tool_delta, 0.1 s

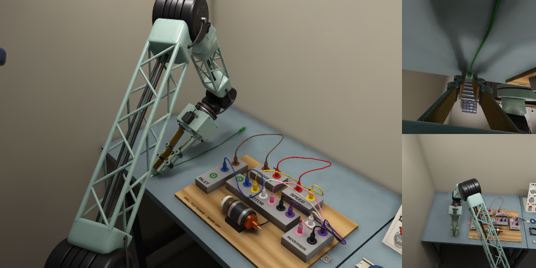R -177 866 1134, -66 55 -52, 62 1 -79, 23. Camera 897, -2 55 84, 100 4 0

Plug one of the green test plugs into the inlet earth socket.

R503501503500500501500
